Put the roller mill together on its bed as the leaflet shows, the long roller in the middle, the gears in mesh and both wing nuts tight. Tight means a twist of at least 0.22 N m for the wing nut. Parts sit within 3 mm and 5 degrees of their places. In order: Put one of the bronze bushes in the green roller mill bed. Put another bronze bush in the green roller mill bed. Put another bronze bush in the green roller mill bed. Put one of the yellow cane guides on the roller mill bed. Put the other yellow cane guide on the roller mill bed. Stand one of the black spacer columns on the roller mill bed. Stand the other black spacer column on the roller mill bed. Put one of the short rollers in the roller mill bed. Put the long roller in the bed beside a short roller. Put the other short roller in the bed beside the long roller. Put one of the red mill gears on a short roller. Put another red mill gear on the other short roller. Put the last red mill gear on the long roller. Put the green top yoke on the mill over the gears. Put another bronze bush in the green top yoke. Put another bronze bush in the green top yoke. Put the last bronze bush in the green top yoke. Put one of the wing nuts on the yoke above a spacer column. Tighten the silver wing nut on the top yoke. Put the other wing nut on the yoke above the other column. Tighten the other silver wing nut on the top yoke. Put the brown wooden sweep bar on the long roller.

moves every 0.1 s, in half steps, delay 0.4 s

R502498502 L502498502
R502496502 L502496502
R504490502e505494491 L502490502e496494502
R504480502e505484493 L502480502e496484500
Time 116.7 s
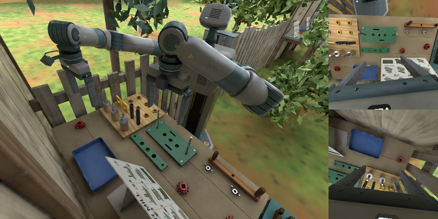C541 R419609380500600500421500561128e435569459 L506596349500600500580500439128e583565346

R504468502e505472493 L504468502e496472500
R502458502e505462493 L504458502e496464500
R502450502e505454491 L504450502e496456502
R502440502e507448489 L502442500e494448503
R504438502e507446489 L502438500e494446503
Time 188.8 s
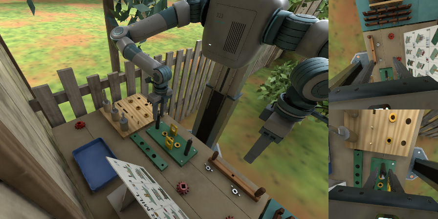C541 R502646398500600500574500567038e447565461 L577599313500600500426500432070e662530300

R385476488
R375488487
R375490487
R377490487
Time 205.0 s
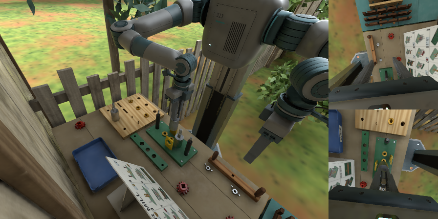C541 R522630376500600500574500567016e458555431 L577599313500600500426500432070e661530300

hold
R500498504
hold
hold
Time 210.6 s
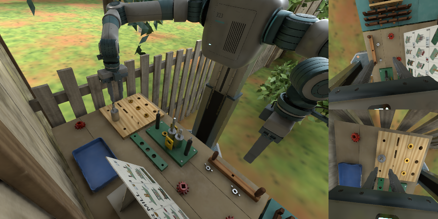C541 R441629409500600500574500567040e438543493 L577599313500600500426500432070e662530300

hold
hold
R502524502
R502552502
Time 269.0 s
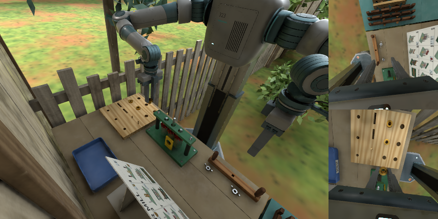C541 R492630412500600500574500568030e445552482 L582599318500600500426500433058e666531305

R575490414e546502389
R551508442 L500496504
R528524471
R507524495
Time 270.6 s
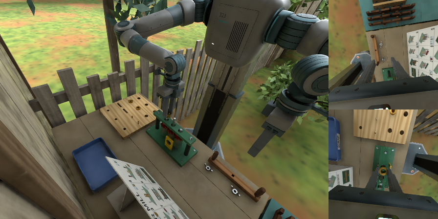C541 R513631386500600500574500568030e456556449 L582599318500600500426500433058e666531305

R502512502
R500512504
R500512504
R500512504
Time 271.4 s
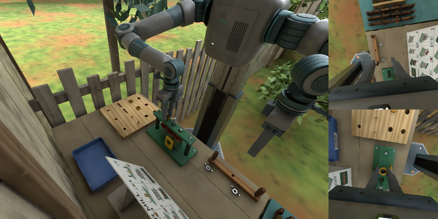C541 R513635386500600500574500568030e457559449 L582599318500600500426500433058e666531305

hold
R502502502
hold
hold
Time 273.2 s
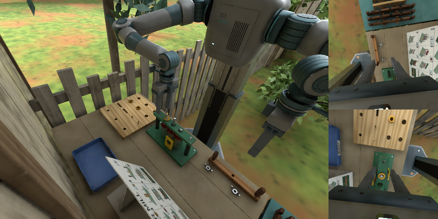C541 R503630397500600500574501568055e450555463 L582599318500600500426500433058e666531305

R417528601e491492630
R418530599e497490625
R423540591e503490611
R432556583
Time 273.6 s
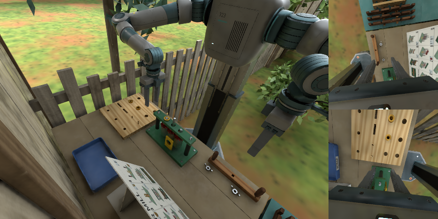C541 R488635415500600500574500568055e445553487 L582599318500600500426500433058e666531305

R446574564
R462588546
R479586528
R490574513
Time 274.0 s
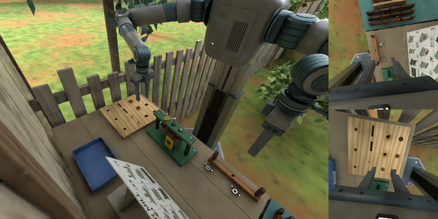C541 R474643432500600500574500568055e446552509 L582599318500600500426500433058e666531305

R497550506
hold
R502506502
hold
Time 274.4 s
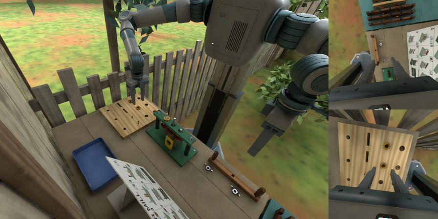C541 R469658438500600500574500568055e448558514 L582599318500600500426500433058e666531305

hold
R502518500
R502536502
R502542502
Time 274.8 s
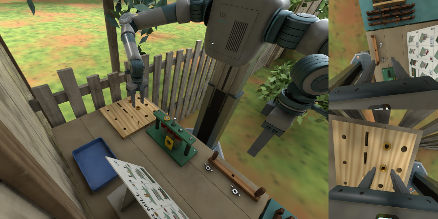C541 R469661438500600500574500568055e448559513 L582599318500600500426500433058e666531305

R500534502
R500520502
R500508502
hold
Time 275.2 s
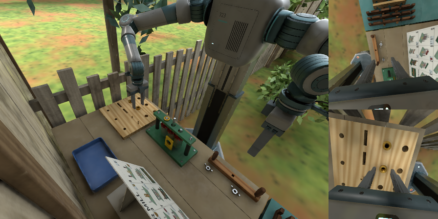C541 R469665438500600500574500568055e449561513 L582599318500600500426500433058e666531305

R502498502500500500460
R502498502500500500460
R502498502500500500460
hold
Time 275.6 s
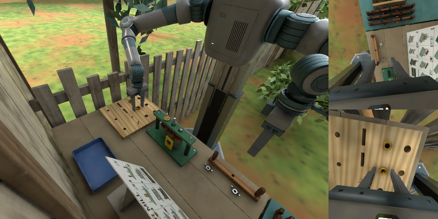C541 R469669438500600500574500568055e449564512 L582599318500600500426500433058e666531305

R502494500
R500472500
R500446500e491472505
R504414497e487456507
R513394490e484448500
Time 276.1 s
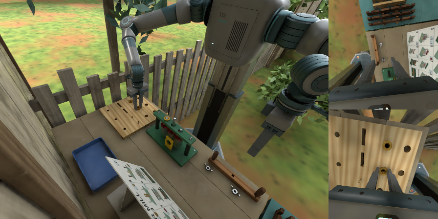C541 R469669438500600500574500568030e449564512 L582599318500600500426500433058e666531305

R528390471
R541398457
R558416438
R567432425
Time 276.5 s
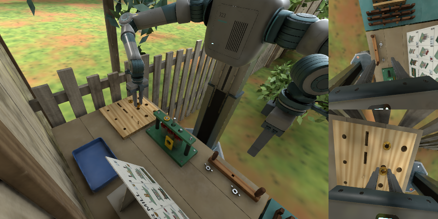C541 R469659438500600500574501568030e448559513 L582599318500600500426500433058e666531305

R574446418500500500500
R577452414e500500381
R579454415e504496380
R579454415e511494376
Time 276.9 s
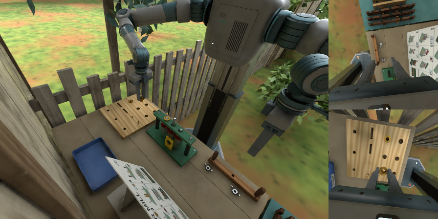C541 R478640427500600500574500568030e445553503 L582599318500600500426500433058e666531305

R577456414e519494377 Le498494498
R577456414e525492378
R577456414e530490381
R577456414e536488381
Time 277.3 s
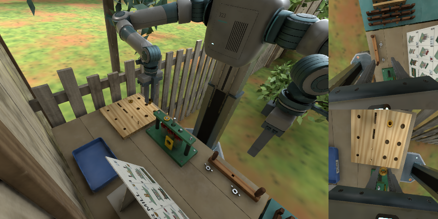C541 R490633413499600500574500568030e445553487 L582599318500600500426500433058e666531305

R577456414
R576456416498500500500
R574462420
R567472429
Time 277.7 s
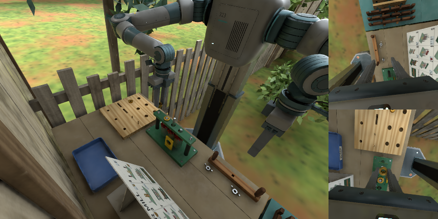C541 R504625397500600500574500568030e449551464 L582599318500600500426500433058e666530305

R544494453
R523516479
R504520497
hold
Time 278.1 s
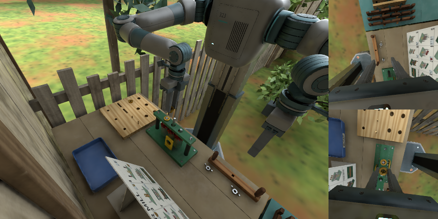C541 R519617380500600500574500568030e459548440 L582599318500600500426500433058e666530305

hold
hold
R502498502
hold
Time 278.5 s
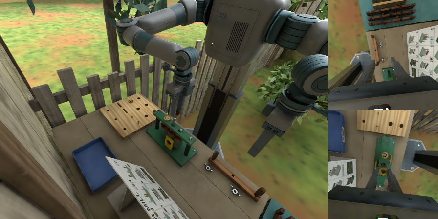C541 R522620376500600500574500568030e462550437 L582599318500600500426500433058e666530305

R500504502
R500508504
R500514504
R500516504
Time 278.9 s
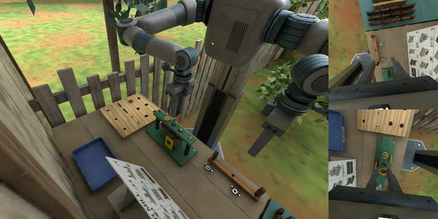C541 R522620376500600500574500568030e462550437 L582599318500600500426500433058e666530305

R500526504
R500534502
R500542502
R500544502
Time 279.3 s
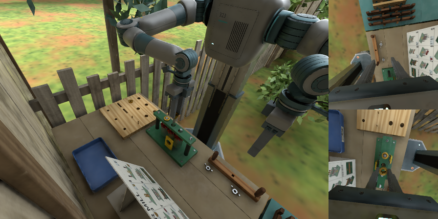C541 R522622376500600500574500568030e462552437 L582599318500600500426500433058e666530305

R502536504
R502526504
hold
hold
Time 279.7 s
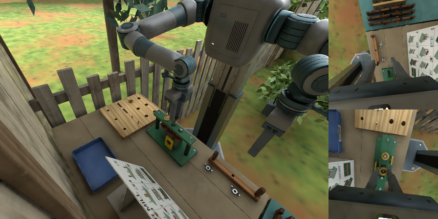C541 R521629376500600500574500567030e462555437 L582599318500600500426500433058e666530305

hold
hold
hold
R500498504
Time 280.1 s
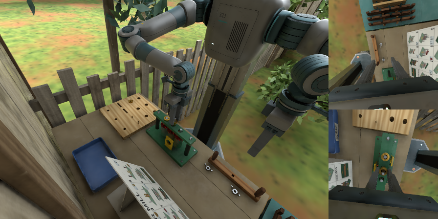C541 R522633376500600500574501568030e463558438 L582599318500600500426500433058e666530305

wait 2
R500500504
R500506504
R500510504
R500512504
R500512502
R500512502
R500512504
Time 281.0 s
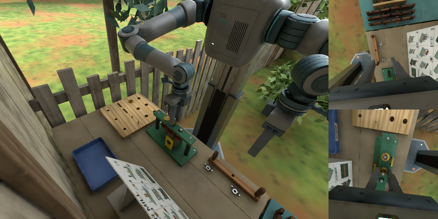C541 R522634377500600500574500568030e463559438 L582599318500600500426500433058e666530305

R500510504
R500510504
hold
hold
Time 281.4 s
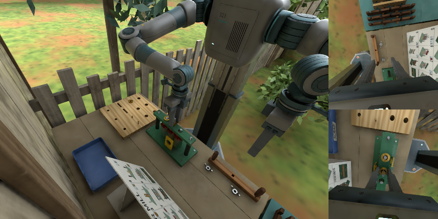C541 R521637377500600500574500568030e464560438 L582599318500600500426500433058e666530305

hold
R500500504500500500515
hold
hold
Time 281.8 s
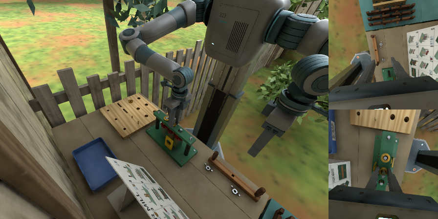C541 R521638377500600500574500568030e464561439 L582599318500600500426500433058e666530305

R502498502
R502494502
R502470502
R498442504500500500510
R488422517
R474422533
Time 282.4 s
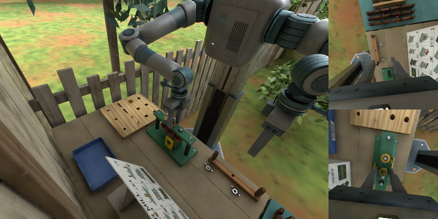C541 R521639377500600500574500568045e464561439 L582599318500600500426500433058e666530305

R450456561
R430494582
R418522597e447498610
R415530601
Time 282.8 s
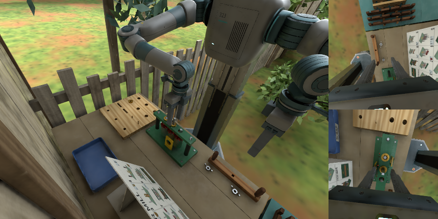C541 R520629378500600500574500568055e461555440 L582599318500600500426500433058e666530305

R415532601
R416530599
R416530599
R415530601
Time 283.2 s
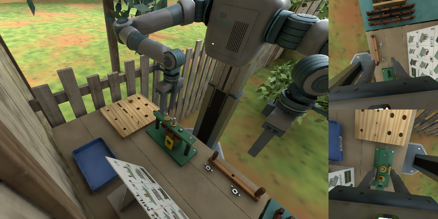C541 R508627392500600499574501568055e451553459 L582599318500600500426500433058e666531305

R415530601e485488629
R415530601
R414530598
R415530601
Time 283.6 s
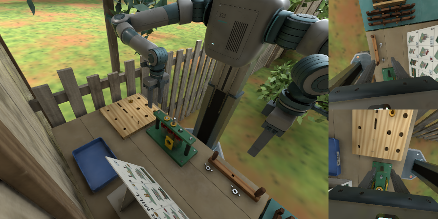C541 R494633407500600499574500568055e446554477 L582599318500600500426500433058e666531305

R415530601
R416530599
R418534597e519482597
R421540591
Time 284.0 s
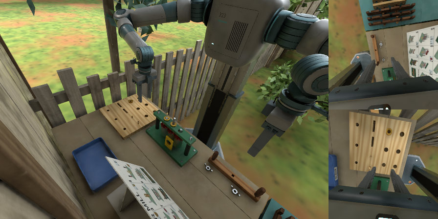C541 R479638425500600499574500568055e445552501 L582599318500600500426500433058e666530305

R434558577
R451574557
R474576535
R488562517
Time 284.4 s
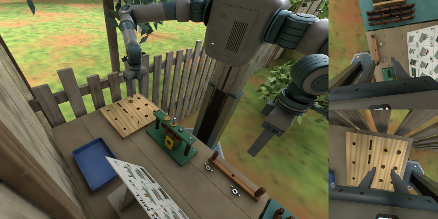C541 R464644443500600500574500568055e448549522 L582599318500600500426500433058e666531305

R497536506
hold
R502502500
hold
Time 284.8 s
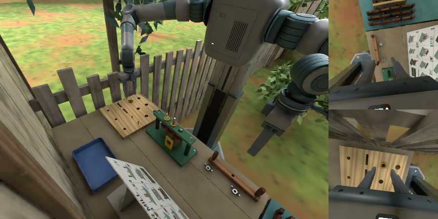C541 R453658455500600500574500568055e451552530 L582599318500600500426500433058e666531305

hold
hold
hold
R502498500
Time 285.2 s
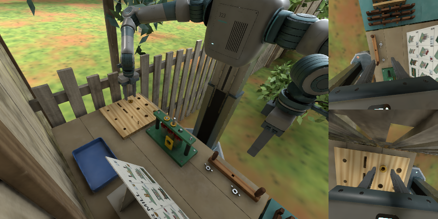C541 R453661455500600500574500568055e451553530 L582599318500600500426500433058e666531305

R502498498
hold
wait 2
R502516502
R502534502
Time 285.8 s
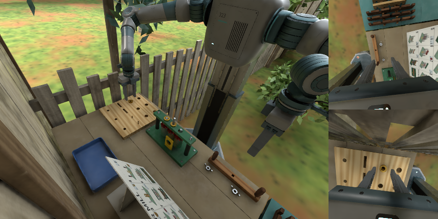C541 R453661455500600500574500568055e451553530 L582599318500600500426500433058e666531305

R502542502
R500534500
hold
R502506502
hold
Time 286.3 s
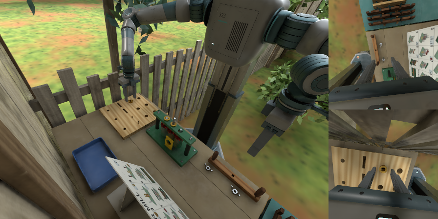C541 R453666455500600500574500568055e451555528 L582599318500600500426500433058e666531305

R502500502500500500460
R500498502500500500460
R500498500500500500466
hold
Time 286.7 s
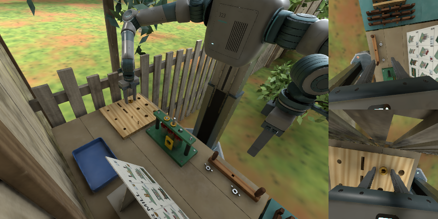C541 R453669455500600500574500568055e451557527 L582599318500600500426500433058e666531305

R502494500
R502470500e496482502
R506440497e493468505
R524418481
R549412462
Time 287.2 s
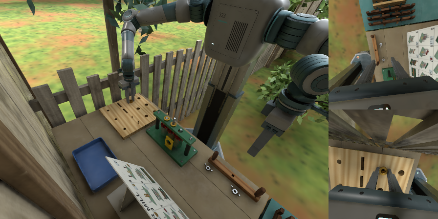C541 R453669455500600500574500568030e451557527 L582599318500600500426500433058e666531305

R574424438
R590440424
R596450419
R597454417e484516397
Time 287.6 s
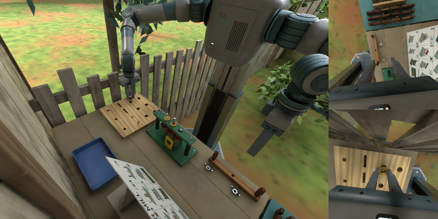C541 R455660453500600499574500567030e450552529 L582599318500600500426500433058e666531305

R597454417e487514388
R599454417e490510380
R598454419e497510375
R598454419e503510371
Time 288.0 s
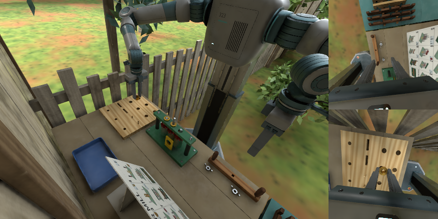C541 R469648441500600500574500567030e447553518 L582599318500600500426500433058e666531305

R597454417e510506366
R595454415
R593454414
R591454412
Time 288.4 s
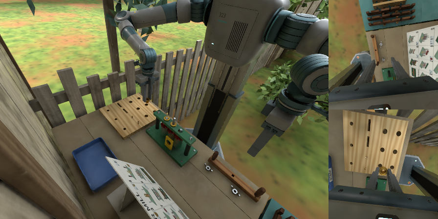C541 R489639423500600500574500567030e445555492 L582599318500600500426500433058e666531305

R587452410
R586454407
R576454400
R569454395
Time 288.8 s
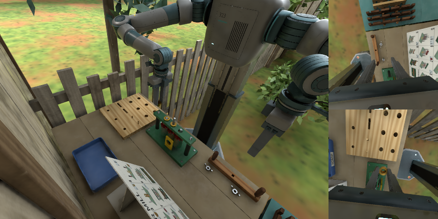C541 R505631407500600500574500567030e449556467 L582599318500600500426500433058e666531305

R559458390
R551470391
R537506408
R526540431
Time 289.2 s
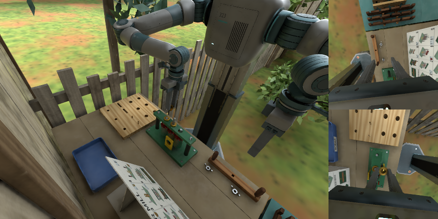C541 R520623389500600501574500568030e458554443 L582599318500600500426500433058e666531305

R514560463
R504552486
R500534500
hold
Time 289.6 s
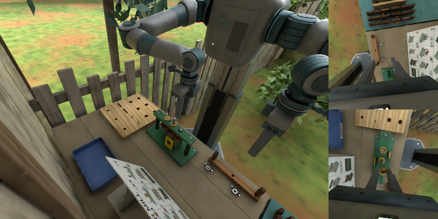C541 R529621370500600501574499567030e469553428 L582599318500600500426500433058e666531305

R500502504
hold
hold
hold
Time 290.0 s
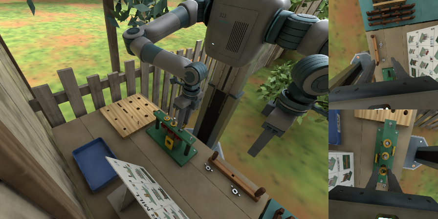C541 R530629367500600500574500568030e471558428 L582599318500600500426500433058e666530305

hold
R500498504
R499498506
hold
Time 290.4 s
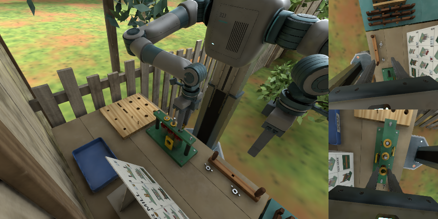C541 R530629367500600500574500568030e471558428 L582599318500600500426500433058e666531305

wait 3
R500502504
R500506504
R500510504
R500512502
R500512502
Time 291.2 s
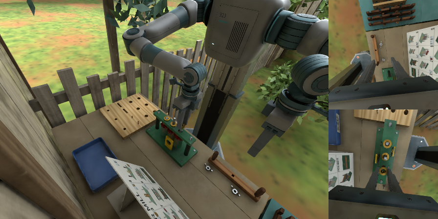C541 R530629367500600500574500568030e470558428 L582599318500600500426500433058e666530305

R502512502
R502512504
R500512504
R500512504
